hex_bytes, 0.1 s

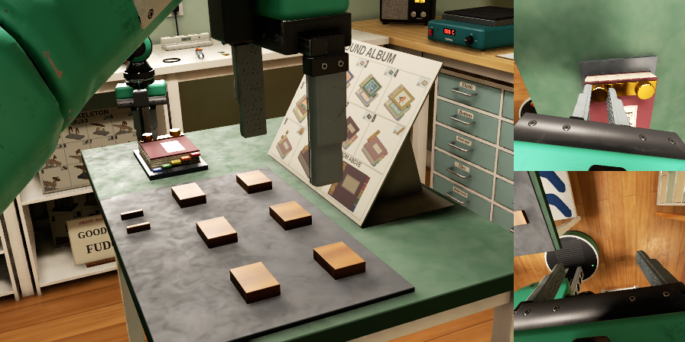R 12 141 419, 1 100 0, 40 0 -92, 110. L -281 417 1346, 0 100 0, 99 0 11, 24. Camera 474, -2 36 93, 100 6 0

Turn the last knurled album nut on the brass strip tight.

8008008008008008000008047FB801800800800919
